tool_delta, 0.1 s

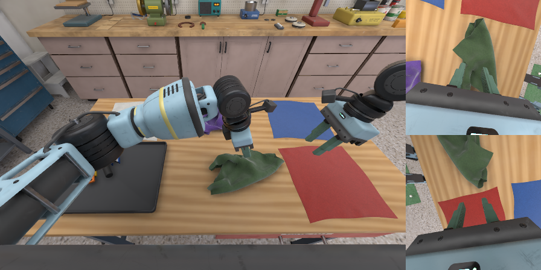R 320 355 275, -28 96 -1, 0 1 100, 39. L 134 395 294, 35 93 3, 0 4 -100, 37. Base. Head 0 49. Camera 1361, 0 75 66, 100 0 0

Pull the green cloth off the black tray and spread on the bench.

R509516508500498500500 L471509484498494500500 B500500500
